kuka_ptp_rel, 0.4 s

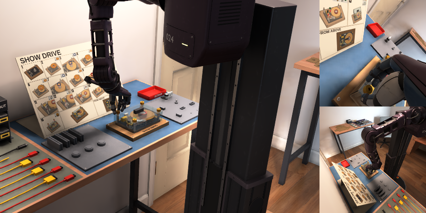R joints 24 83 -109 101 -125 50 18, 28 -469 76, 0 0 -100, -91 -42 0, 21, tips 13 22 104, 20 56 106, 5 56 105, -8 34 55, -18 33 50. Torso joints 915. Base. Camera 719 799 754, -52 -75 -41, -83 55 6

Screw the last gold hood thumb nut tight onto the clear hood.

PTP_REL {A1 -0.14, A2 -0.13, A3 -0.03, A4 -0.31, A5 0.20, A6 -0.34, A7 0.00}
GRIP(8.8)
SET_thumb({thumb_x 0.0, thumb_y 3.7, thumb_z 0.1})
SET_index({index_x -0.3, index_y -9.6, index_z -0.3})
SET_middle({middle_x 1.0, middle_y -7.3, middle_z 0.1})
